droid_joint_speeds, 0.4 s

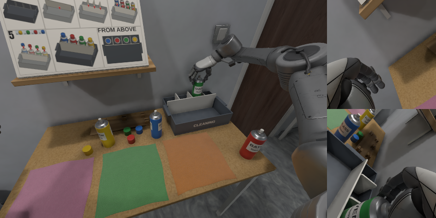R joints 90 64 -110 44 -17 68 74, 771 -405 195, 26 -4 -97, 16 99 0, 49, tips 13 17 134, 26 82 136, 7 81 135, -11 74 131. L joints 106 105 -92 124 -100 71 -131, 489 397 249, -3 14 -99, -99 -15 1, 69, tips 12 -8 134, 25 -93 135, 6 -93 135, -11 -94 131. Torso joints 604. Base. Head -15 38. Camera 139 -23 546, 76 -20 -62, -26 -97 0

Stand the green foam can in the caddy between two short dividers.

[-0.15, -0.02, 0.05, 0.04, 0.01, -0.12, -0.08, 0.67, 0.000, 0.000, 0.000, -0.001, -0.003, -0.002, 0.001, 0.000, 0.002, 0.000, 0.000, 0.000, 0.00, 0.00, 0.00, 0.00, 0.00, 0.00, 0.00, 0.33, 0.000, 0.000, 0.000, 0.000, 0.000, 0.000, 0.000, 0.000, 0.000, 0.000, 0.000, 0.000, 0.000, 0.000, 0.000, 0.000, 0.00, 0.00]
